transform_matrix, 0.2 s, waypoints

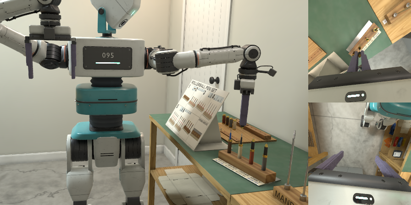R 350 -200 350, 0 0 -100, 0 100 0, 128. L 417 496 186, -1 0 -100, 90 -43 0, 11. Base. Camera 1437 -66 486, -96 20 -21, 20 98 3
right matrix: -1.000 0.000 0.000 0.350 0.000 1.000 0.000 -0.200 0.000 0.000 -1.000 0.350; gripper: 0.128
left matrix: 0.432 0.902 -0.005 0.417 0.902 -0.432 0.000 0.496 -0.003 -0.005 -1.000 0.186; gripper: 0.011
base: 0.000 0.000 0.000

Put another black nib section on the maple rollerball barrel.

right matrix: -1.000 0.000 0.000 0.350 0.000 1.000 0.001 -0.200 0.000 0.001 -1.000 0.351
left matrix: 0.433 0.901 -0.001 0.417 0.901 -0.433 0.000 0.496 -0.001 -0.001 -1.000 0.181; gripper: 0.000
